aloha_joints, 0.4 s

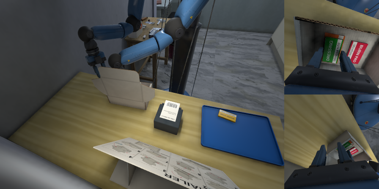R joints 5 14 92 14 -101 -79, 540 -209 145, 9 22 -97, -97 23 -4, 36. L joints -34 31 49 0 -79 57, 514 -76 43, 0 0 -100, -38 92 0, 53. Torso joints 831. Base. Camera 849 394 635, -48 -46 -75, -62 78 -7
[-0.593, 0.537, 0.849, -0.003, -1.384, 0.986, 0.56, 0.096, 0.246, 1.598, 0.236, -1.764, -1.383, 0.39, 0.831, 0.000, 0.000, 0.000]

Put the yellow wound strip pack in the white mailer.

[-0.546, 0.350, 1.370, -0.007, -1.719, 1.032, 0.54, 0.094, 0.246, 1.599, 0.235, -1.764, -1.381, 0.39, 0.830, 0.000, 0.000, 0.000]
